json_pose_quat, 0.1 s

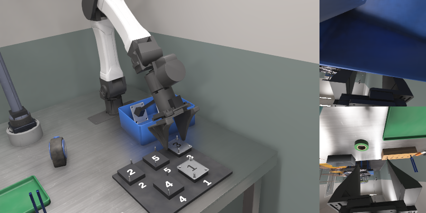R 306 -302 122, 64 4 -77, -13 99 -6, 75. L 394 292 28, 52 -1 -85, 1 100 0, 61. Camera 910 -135 476, -71 54 -45, 63 77 -8
{"right": {"position": [0.306, -0.302, 0.122], "rotation": [0.342, -0.073, 0.937, -0.006], "gripper": 0.075}, "left": {"position": [0.394, 0.292, 0.028], "rotation": [0.272, 0.005, 0.962, -0.003], "gripper": 0.061}}

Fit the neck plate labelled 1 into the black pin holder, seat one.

{"right": {"rotation": [0.342, -0.074, 0.937, -0.006]}, "left": {"gripper": 0.055}}
